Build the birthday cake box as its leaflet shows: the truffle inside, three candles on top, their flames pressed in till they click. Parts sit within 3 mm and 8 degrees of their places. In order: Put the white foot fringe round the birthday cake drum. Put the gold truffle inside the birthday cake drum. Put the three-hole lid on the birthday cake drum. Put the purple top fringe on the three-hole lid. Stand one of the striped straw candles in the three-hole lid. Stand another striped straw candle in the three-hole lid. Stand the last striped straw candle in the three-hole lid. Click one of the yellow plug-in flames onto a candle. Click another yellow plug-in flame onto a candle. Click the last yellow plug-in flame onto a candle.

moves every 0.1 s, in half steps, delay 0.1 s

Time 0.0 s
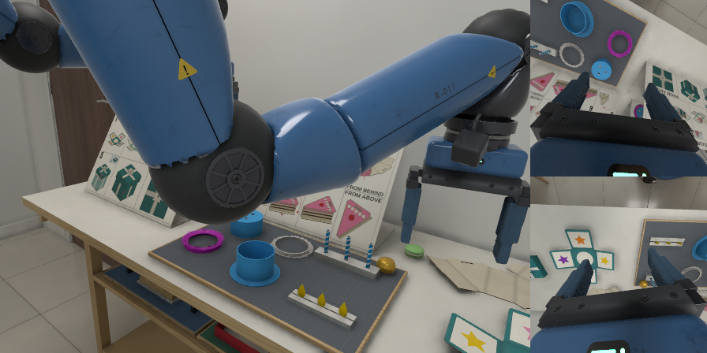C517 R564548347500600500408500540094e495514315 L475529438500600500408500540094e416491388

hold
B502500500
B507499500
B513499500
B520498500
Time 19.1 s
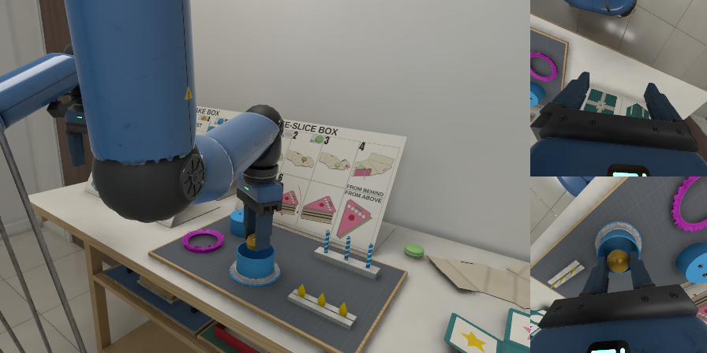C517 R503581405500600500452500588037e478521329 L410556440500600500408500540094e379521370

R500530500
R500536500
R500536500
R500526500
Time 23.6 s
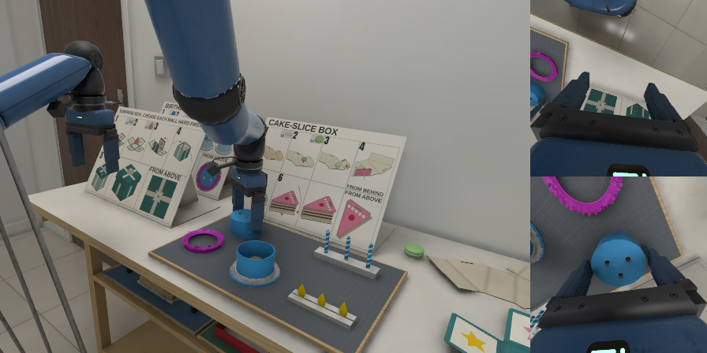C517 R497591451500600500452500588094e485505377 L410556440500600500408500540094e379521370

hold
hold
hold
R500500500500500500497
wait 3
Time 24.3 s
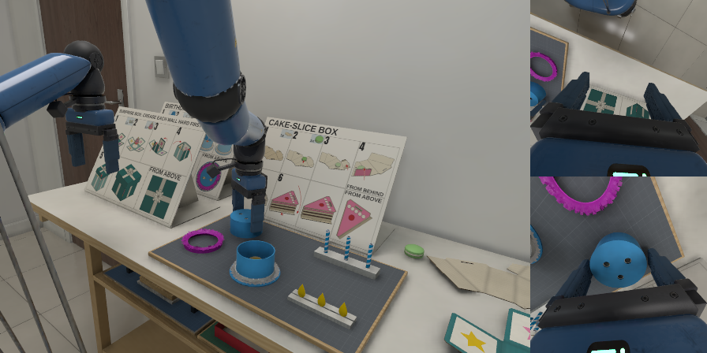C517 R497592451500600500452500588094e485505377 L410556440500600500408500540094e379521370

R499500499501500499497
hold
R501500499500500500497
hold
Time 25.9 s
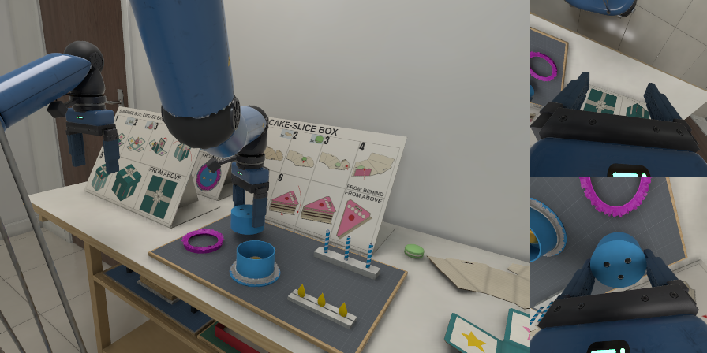C517 R498584441500600501444500583081e484513363 L410556440500600500408500540094e379521370

R513466414497476500500
R513478411499476501500
R513488408500476500500
R513496414499478499500
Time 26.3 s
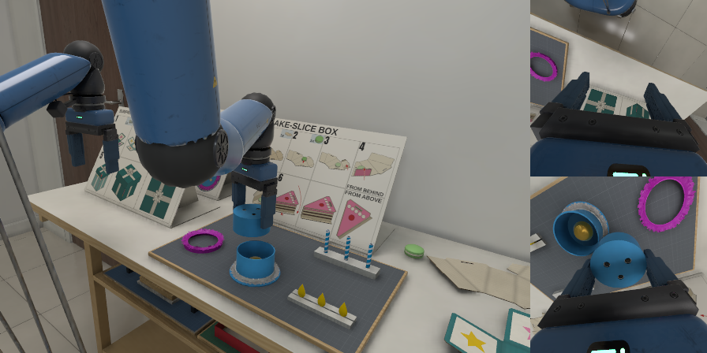C517 R501577422500600501430499572081e481519344 L410556440500600500408500540094e379521370

R512502427497480500500
R509504449497486500500
R504504473
R501504490500498500500
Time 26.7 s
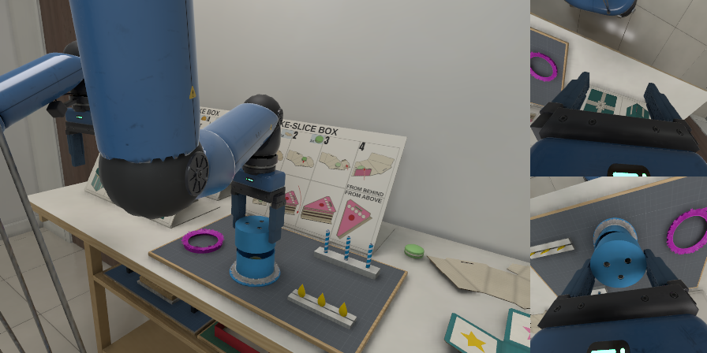C517 R503577406500600500421500561081e478521330 L410556440500600500408500540094e379521370

R500502497
hold
hold
hold
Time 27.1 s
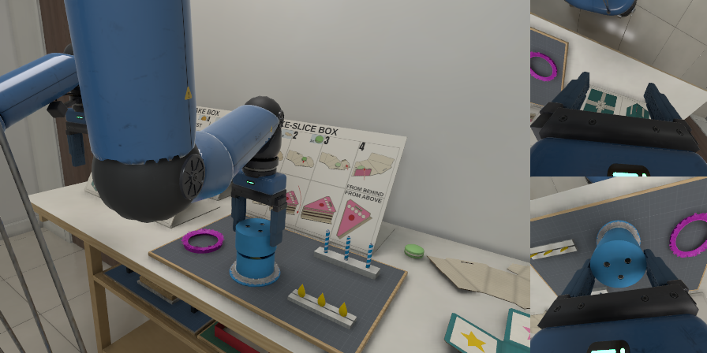C517 R503577405500600500420500560081e478521329 L410556440500600500408500540094e379521370

hold
R500502500
R500508500
R500512500
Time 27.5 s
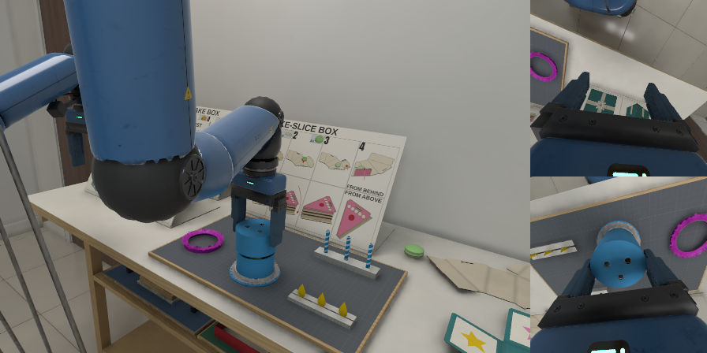C517 R503578405500600500420500560081e478521329 L410556440500600500408500540094e379521370

R499514499
R500522500
R500532500
R500536500
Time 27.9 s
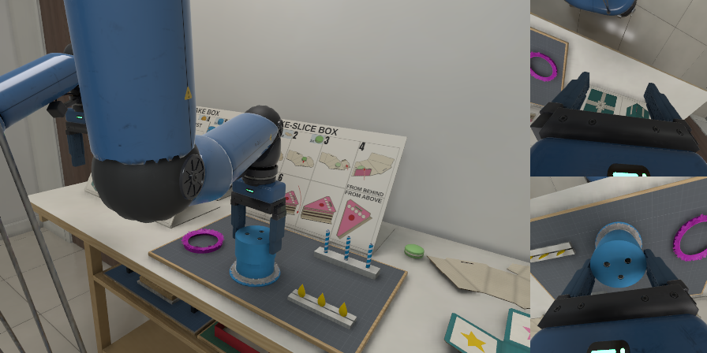C517 R503582404500600500420500560081e478521329 L410556440500600500408500540094e379521370

R500534500
R500524500
R500514500
hold
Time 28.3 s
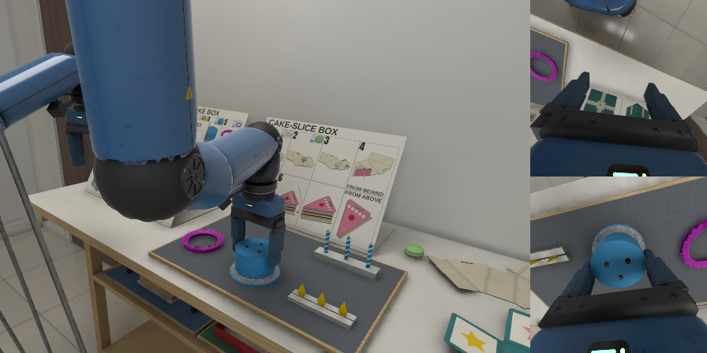C517 R503589404500600500420500560081e478521329 L410556440500600500408500540094e379521370

hold
hold
R500500500500500500512
hold
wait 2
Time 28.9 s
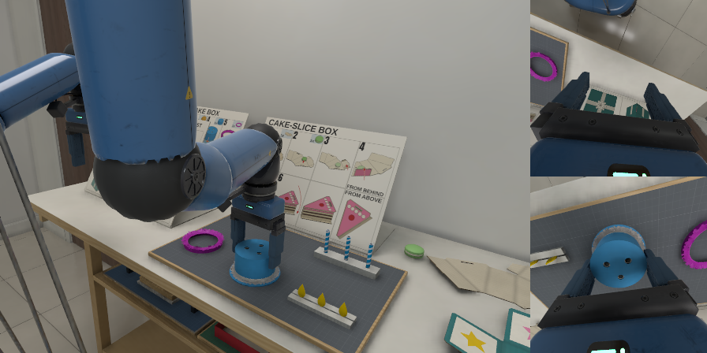C517 R503589405500600500420500560083e478521329 L410556440500600500408500540094e379521370

R500498500
R500488500
R500476500
R497462503
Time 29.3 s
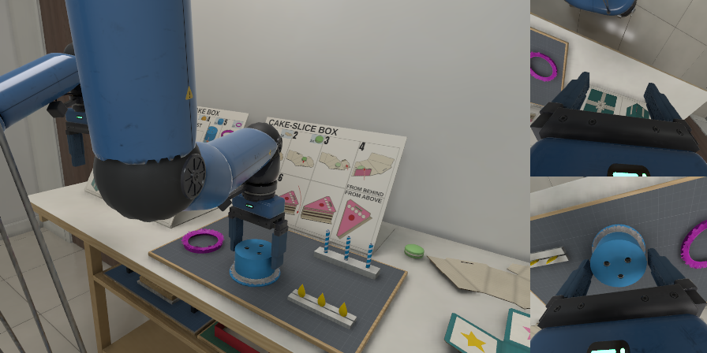C517 R503588405500600500420500560094e478521329 L410556440500600500408500540094e379521370

R490454510500502500500
R471464531500506500500
R454484551500510500500
R441500569500512500500
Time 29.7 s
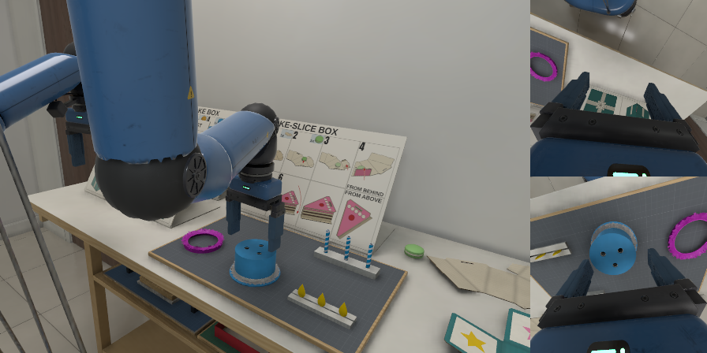C517 R500580408500600500421500562094e478521331 L410556440500600500408500540094e379521370

R436512577500514500500
R434524579500514500500
R437534573500514500500
R446536562501512501500
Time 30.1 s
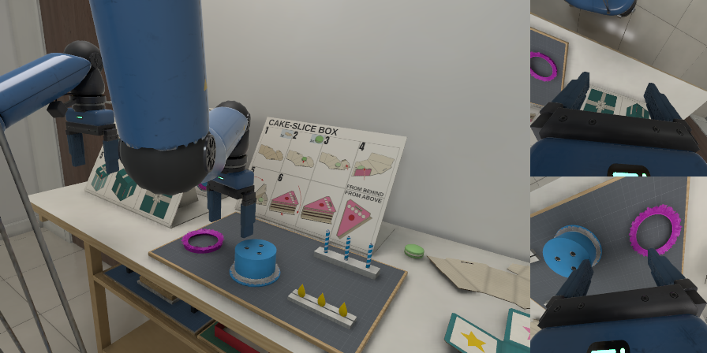C517 R487582424501600500428501569094e478519345 L410556440500600500408500540094e379521370

R457534548501510501500
R473524529501506501500
R487514515501504501500
R496506507
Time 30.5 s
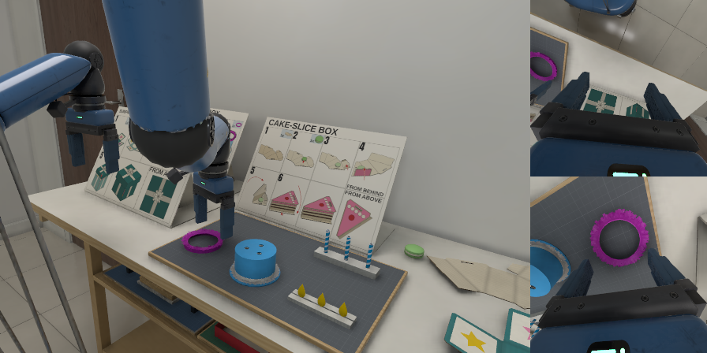C517 R477589435501600500433501574094e477516356 L410556440500600500408500540094e379521370

hold
R500498500
hold
R500500500
R500506500
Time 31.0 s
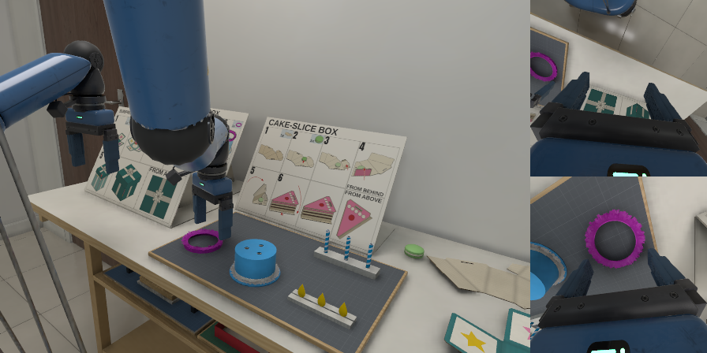C517 R477590436500600500434500575094e477515357 L410556440500600500408500540094e379521370

R501514499
R500522497
R499526496
R493520493
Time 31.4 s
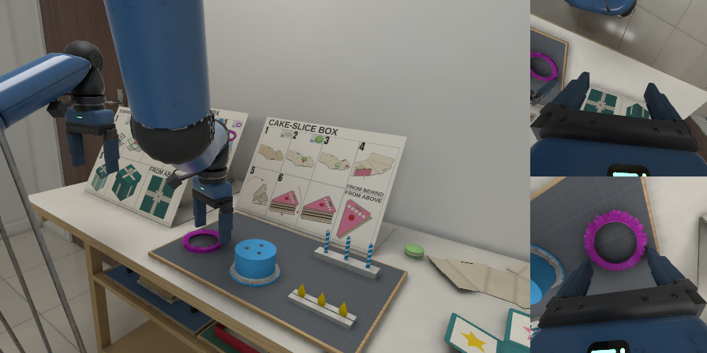C517 R477593435500600500434500575094e477515358 L410556440500600500408500540094e379521370

R487510490
R485504487
R485502484
R486502486
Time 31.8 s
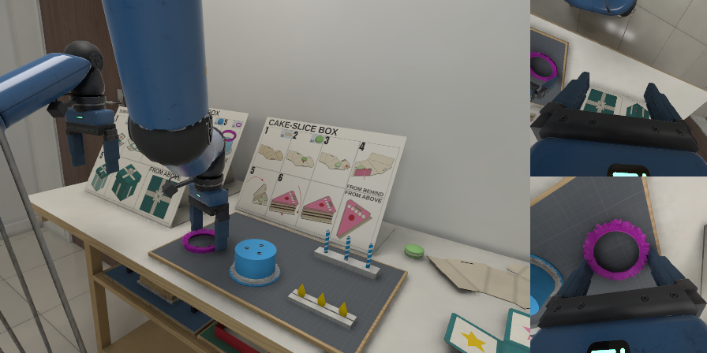C517 R475596434500600500434500575094e476516357 L410556440500600500408500540094e379521370

R490500490
R496500496
hold
hold
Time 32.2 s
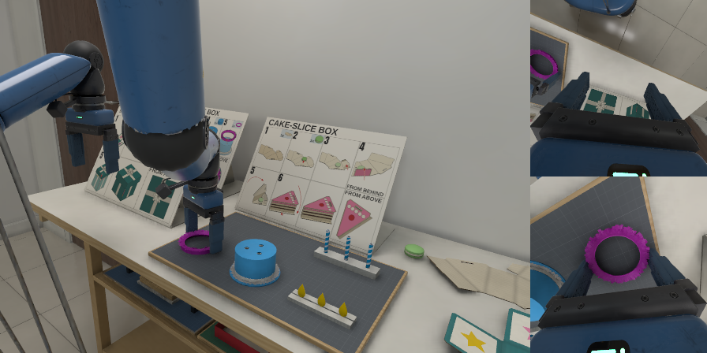C517 R472597431500600500434500575094e475517354 L410556440500600500408500540094e379521370

hold
R500500500500500500497
R500500500500500500497
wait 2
R500498500500500500497
R500498500500500500497
R503494497500500500497
R507484493500500500497
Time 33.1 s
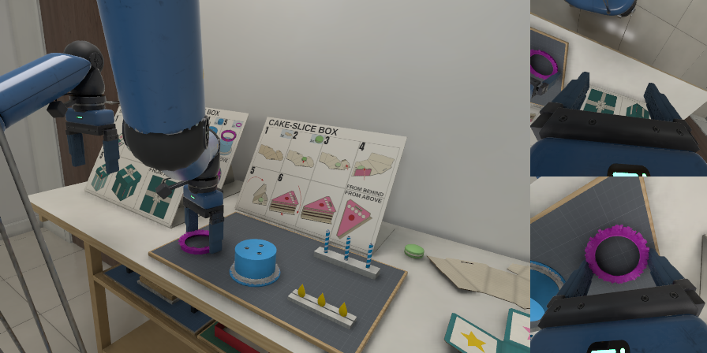C517 R472596431500600500434500575092e475516354 L410556440500600500408500540094e379521370

R519466485500500500497
R537446472500500500497
R553438459500500500497
R563442450500500500497
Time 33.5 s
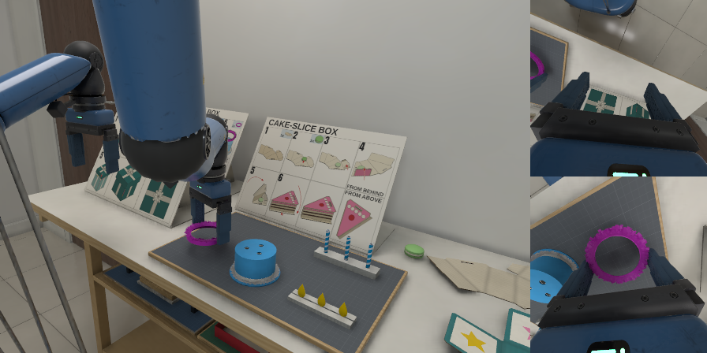C517 R478587427500600501434500575092e477518349 L410556440500600500408500540094e379521370

R573456443499500499497
R580476438499500499497
R578494440499500499497
R573504443499500499497
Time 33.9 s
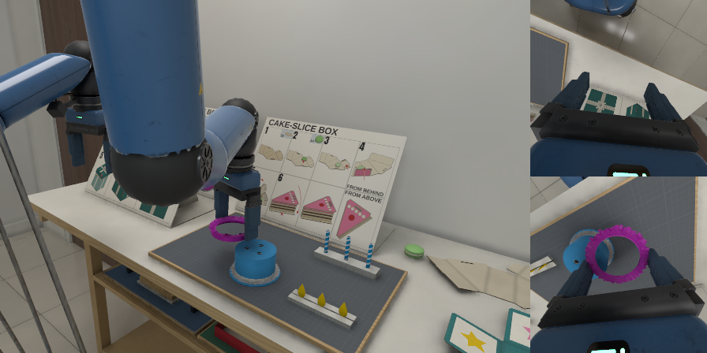C517 R494579414500600501434499575092e479521337 L410556440500600500408500540094e379521370

R557506455499500499497
R534508475500500500497
R514508489500500500497
R504504496499500499497
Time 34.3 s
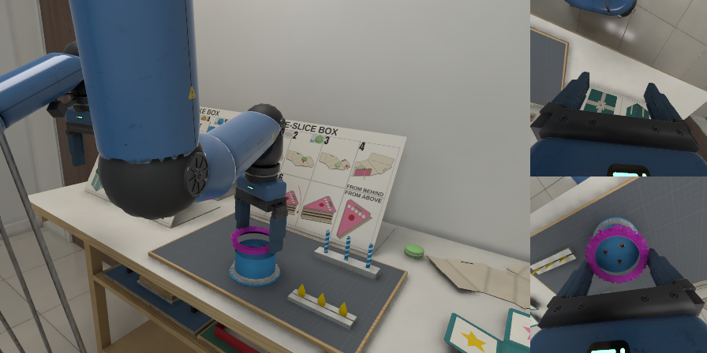C517 R504581406500600501434499575092e478521331 L410556440500600500408500540094e379521370

R501500499499500499497
R500500500499500499497
R500500500500500500497
R500500500500500500497
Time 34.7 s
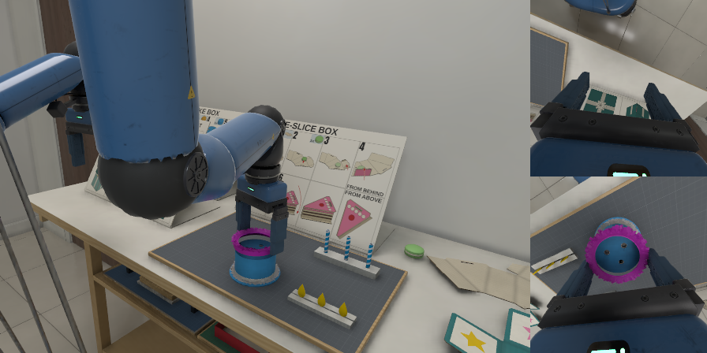C517 R505581406500600500434500575092e478521330 L410556440500600500408500540094e379521370

R500504500
R500508500500500500497
R500510500500500500497
R501510499
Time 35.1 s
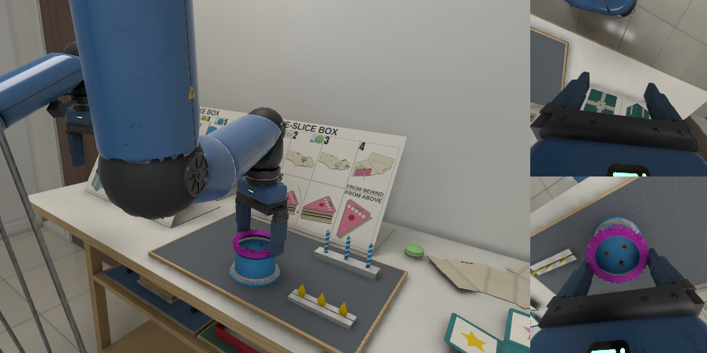C517 R505582406500600500434500575092e478521331 L410556440500600500408500540094e379521370

R501512499500500500497
R499512499
R500508500
R500504500500500500497
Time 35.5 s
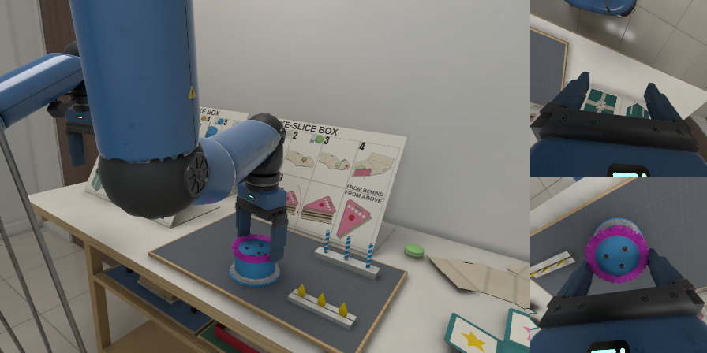C517 R505585406500600500434500575092e478521331 L410556440500600500408500540094e379521370

hold
hold
R500500500500500500497
R500500500500500500510
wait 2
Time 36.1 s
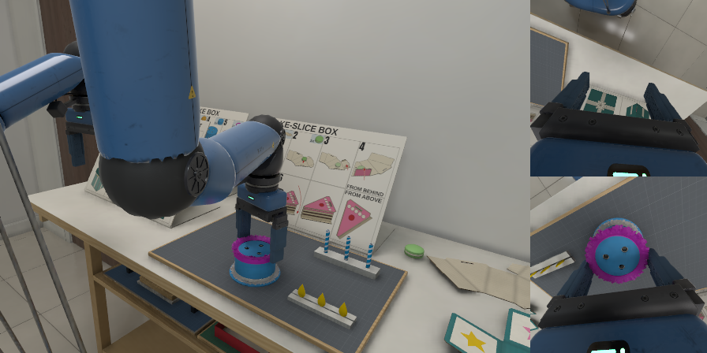C517 R505585406500600500434500575092e478521331 L410556440500600500408500540094e379521370

R503498503
R508498506
R514492511
R517484514
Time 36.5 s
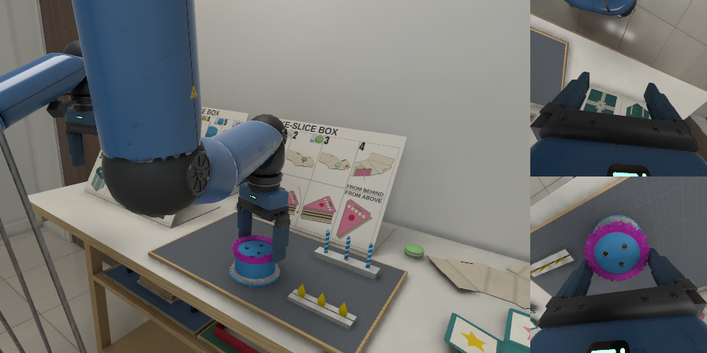C517 R506585407500600500434500575094e479521332 L410556440500600500408500540094e379521370

R520472514500504500500
R524464513500508500500
R539470514500518500500
R558482522500528500500
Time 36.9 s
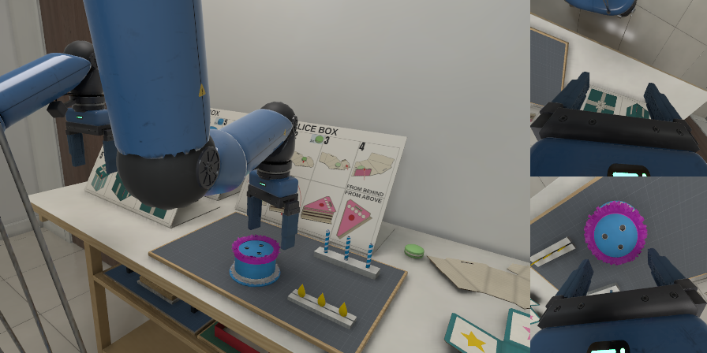C517 R511579410500600500437500578094e481521335 L410556440500600500408500540094e379521370

R569492527500534500500
R575496530500536500500
R576498529500536500500
R575498527501536499500
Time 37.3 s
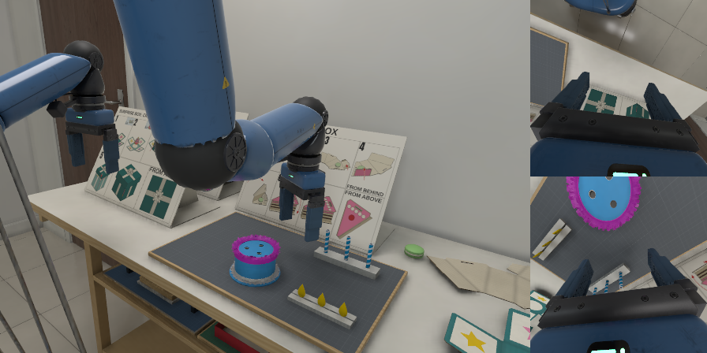C517 R527577416500600500460500592094e487519345 L410556440500600500408500540094e379521370

R566498525501532499500
R556498520500526500500
R538498513500518500500
R521498507501510499500
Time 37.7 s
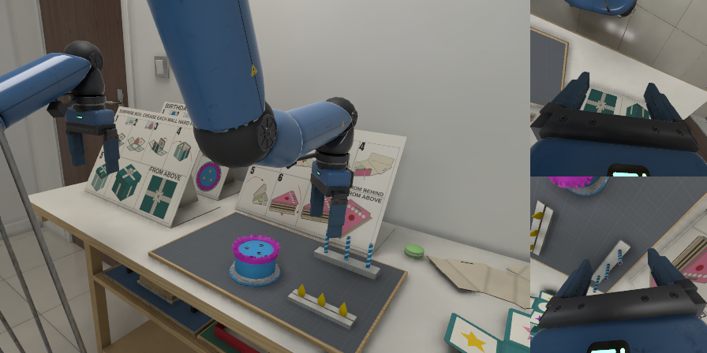C517 R541577421499600500481500598094e496515354 L410556440500600500408500540094e379521370

hold
hold
R499500501499500499500
R500500500
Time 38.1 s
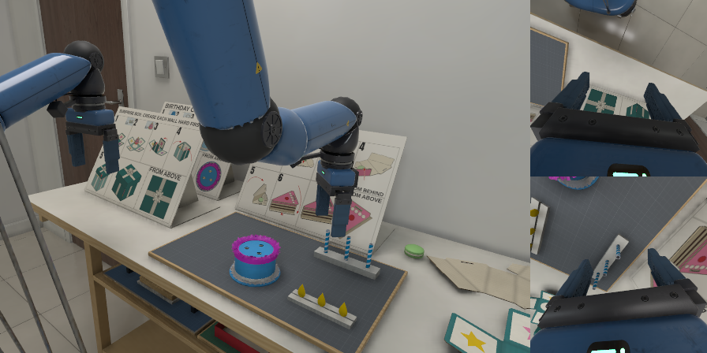C517 R542577421500600500484500599094e497514355 L410556440500600500408500540094e379521370

R500500500500500500500
R499502499500500500460
R499508499500500500460
R500518497500500500460
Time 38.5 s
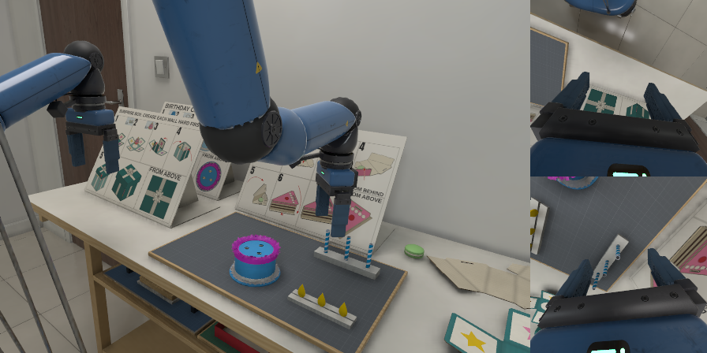C517 R542578421500600500484500599093e497514356 L410556440500600500408500540094e379521370

R501526499500500500460
R500530500500500500460
R500524500500500500462
R500514500
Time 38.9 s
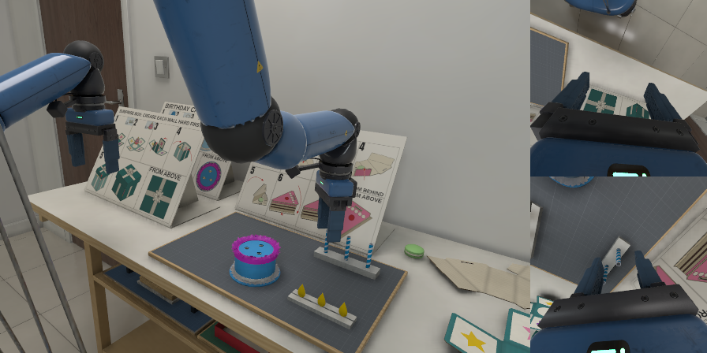C517 R542583421500600500484500599053e497513356 L410556440500600500408500540094e379521370

hold
hold
hold
hold
hold
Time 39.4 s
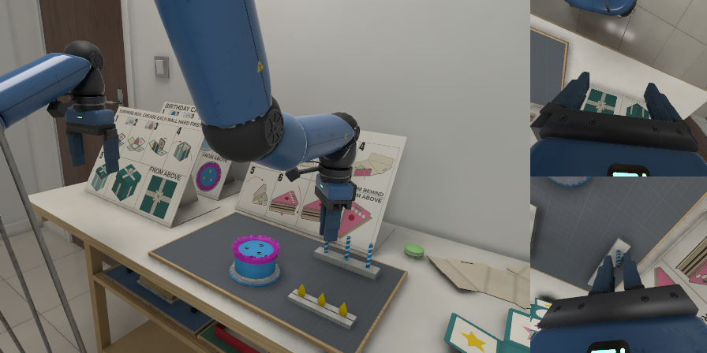C517 R542585421500600500484500599019e498513356 L410556440500600500408500540094e379521370

hold
R500500500500500500497
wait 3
R500500500500500500497
hold
R500500500500500500497
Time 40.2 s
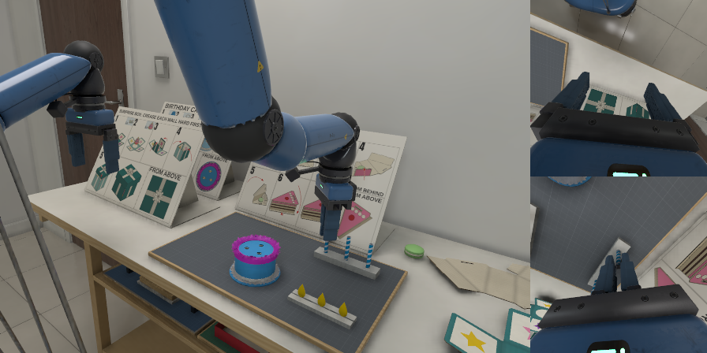C517 R542585421500600500484500599013e498513356 L410556440500600500408500540094e379521370

hold
R499498499500500500497
hold
R500500500
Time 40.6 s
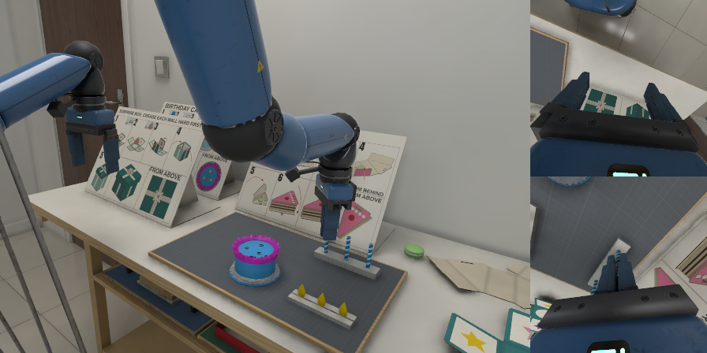C517 R542585421500600500484500599008e498513356 L410556440500600500408500540094e379521370

hold
R500496500
R500490500
R499480499
R499468499
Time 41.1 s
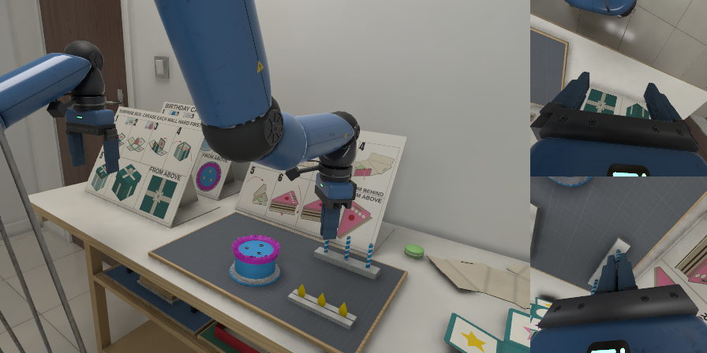C517 R542584421500600500484500599008e498513356 L410556440500600500408500540094e379521370

R489462494
R470462487
R449464480
R431468473
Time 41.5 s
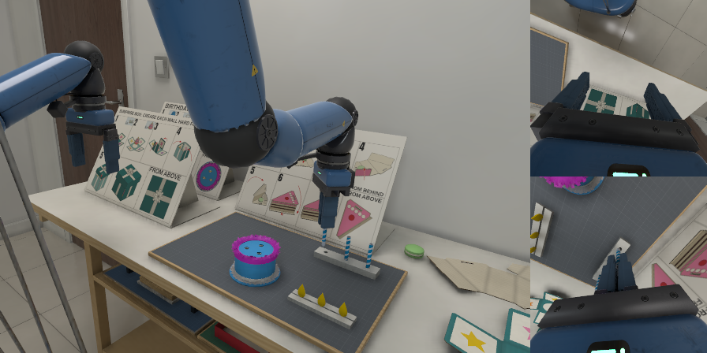C517 R539576420500600500484500599008e495515353 L410556440500600500408500540094e379521370

R418472468
R414474467
R414478467
R411486467
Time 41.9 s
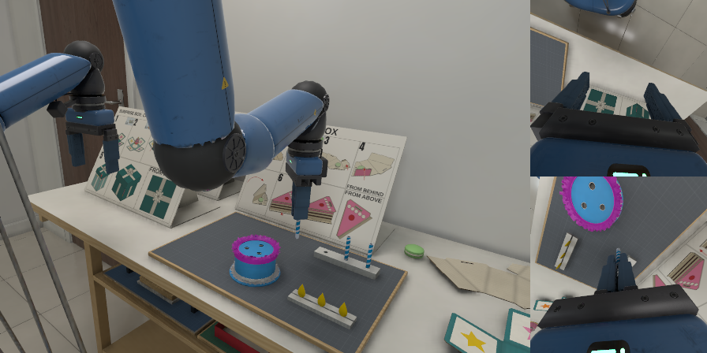C517 R522569414501600500484500599008e486519343 L410556440500600500408500540094e379521370

R417494467
R427500471
R445504478
R468506487
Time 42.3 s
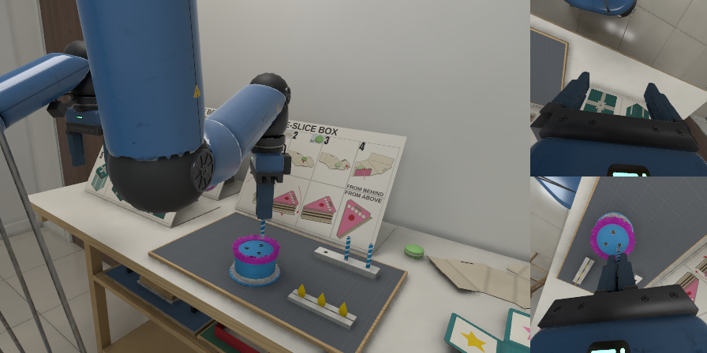C517 R504567407501600500484500599008e479521332 L410556440500600500408500540094e379521370

R484504493
R494502500
hold
R500500500501500501500
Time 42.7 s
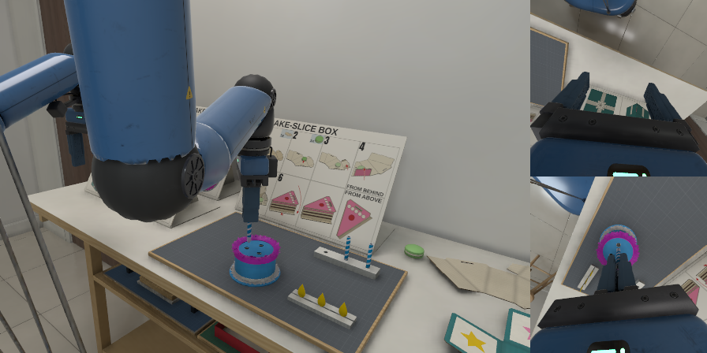C517 R500568405501600500484500599008e478521329 L410556440500600500408500540094e379521370

hold
hold
hold
R499502499
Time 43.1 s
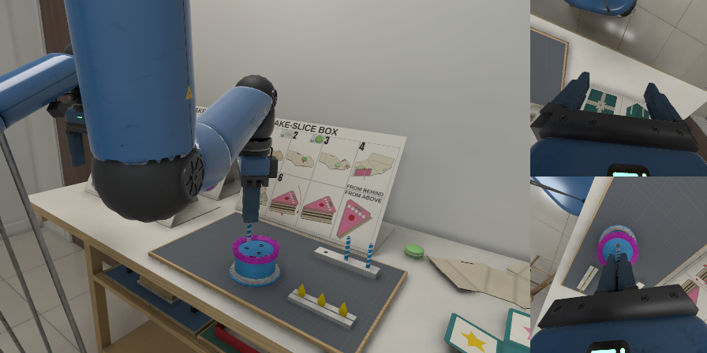C517 R500568405500600500484500599008e478521329 L410556440500600500408500540094e379521370

R497506500
R496510499
R496512499
R496514499
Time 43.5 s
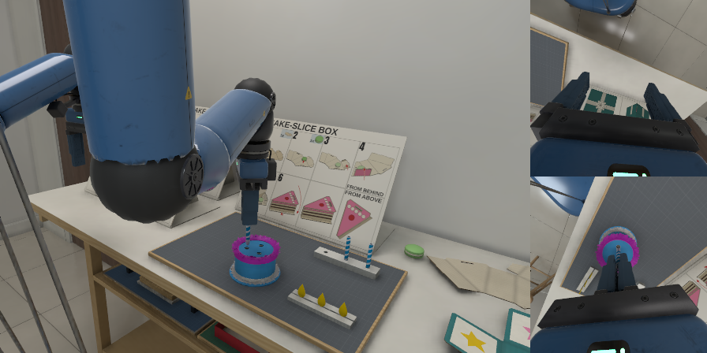C517 R499570405500600500484500599008e477521329 L410556440500600500408500540094e379521370

R499512499
R500512500
R501512501
R500512500
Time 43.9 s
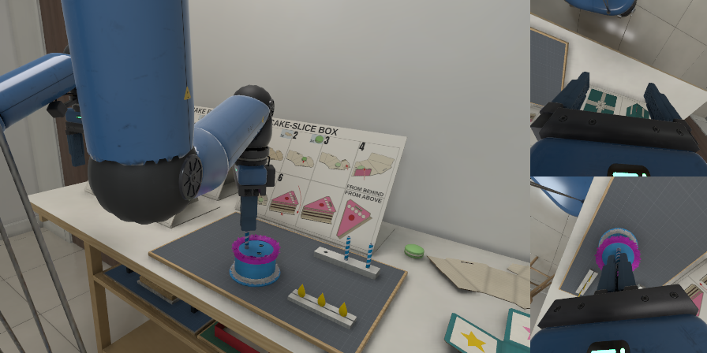C517 R499573405500600500484500599008e477521328 L410556440500600500408500540094e379521370

R500508500
hold
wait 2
R500500500500500500511
hold
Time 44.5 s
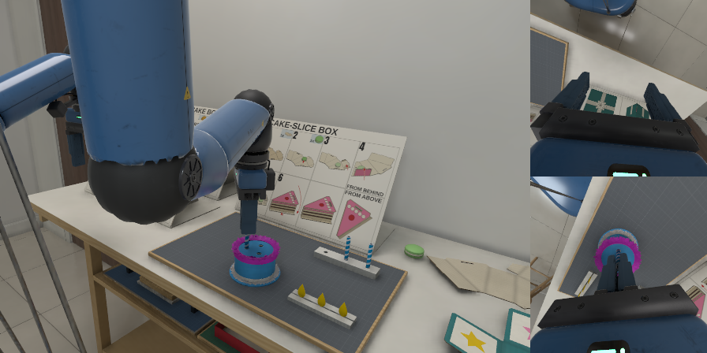C517 R499574405500600500484500599008e477521328 L410556440500600500408500540094e379521370

hold
hold
hold
hold
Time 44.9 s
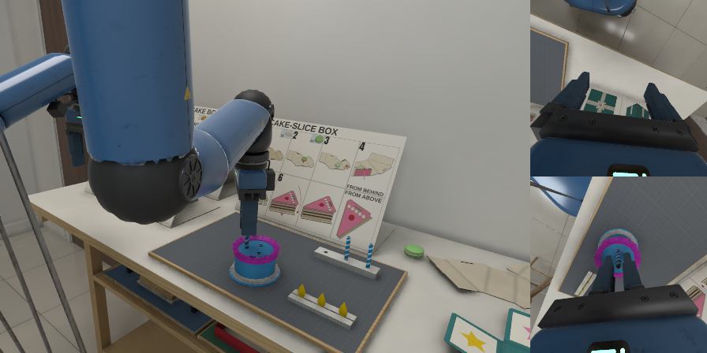C517 R499575405500600500484500599019e477521328 L410556440500600500408500540094e379521370

R500494500
R500484500
R503470500
R508458500
